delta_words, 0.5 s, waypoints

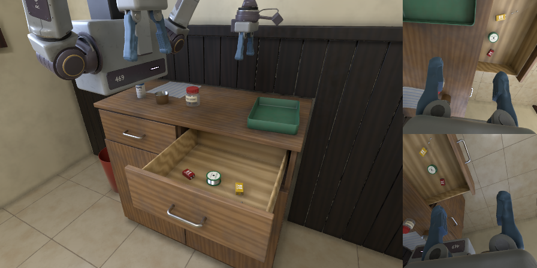R -95 63 429, 0 100 0, -54 0 -84, 72. L 133 126 740, 0 100 0, -54 0 -84, 72. Base. Camera 548, -1 48 88, 100 2 0

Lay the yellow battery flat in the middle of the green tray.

R near 1 tipaway 0 L left 1 near 1 tipaway 0 B567461383
